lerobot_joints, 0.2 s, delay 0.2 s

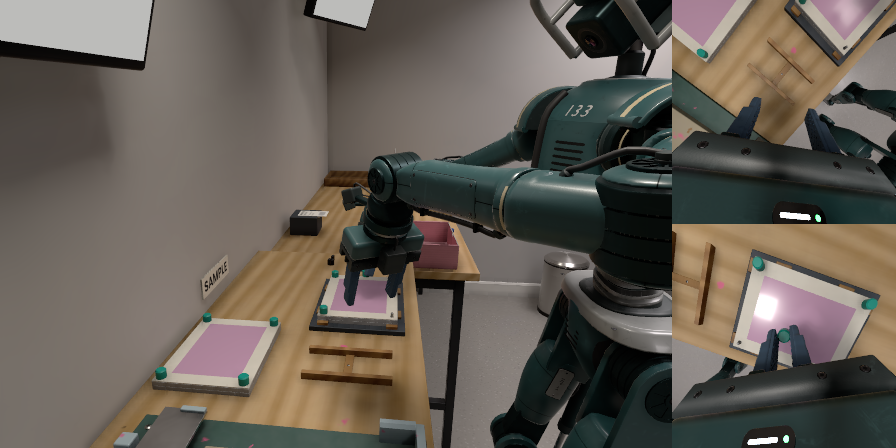R joints 55 35 -67 109 -126 84 34, 464 -94 104, 26 16 -95, 53 -85 0, 17. L joints 84 61 -88 115 -91 68 -8, 442 195 182, 16 -30 -94, -88 -48 1, 62. Torso joints 482. Base. Camera 417 831 482, 12 -95 -28, -99 -12 0
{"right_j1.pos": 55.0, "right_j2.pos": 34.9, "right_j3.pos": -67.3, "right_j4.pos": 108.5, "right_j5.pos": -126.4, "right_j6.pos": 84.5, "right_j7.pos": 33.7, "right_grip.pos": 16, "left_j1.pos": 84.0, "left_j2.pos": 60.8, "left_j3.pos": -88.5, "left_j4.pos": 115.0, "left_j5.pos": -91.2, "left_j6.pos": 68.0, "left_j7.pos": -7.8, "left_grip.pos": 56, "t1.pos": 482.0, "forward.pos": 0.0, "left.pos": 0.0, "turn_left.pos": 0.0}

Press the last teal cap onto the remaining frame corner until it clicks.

{"right_j1.pos": 53.3, "right_j2.pos": 26.3, "right_j3.pos": -73.6, "right_j4.pos": 111.5, "right_j5.pos": -130.6, "right_j6.pos": 85.2, "right_j7.pos": 33.2, "right_grip.pos": 0, "left_j1.pos": 84.1, "left_j2.pos": 60.8, "left_j3.pos": -88.5, "left_j4.pos": 115.0, "left_j5.pos": -91.2, "left_j6.pos": 68.0, "left_j7.pos": -7.7, "left_grip.pos": 56, "t1.pos": 482.0, "forward.pos": 0.1, "left.pos": 0.0, "turn_left.pos": 0.0}
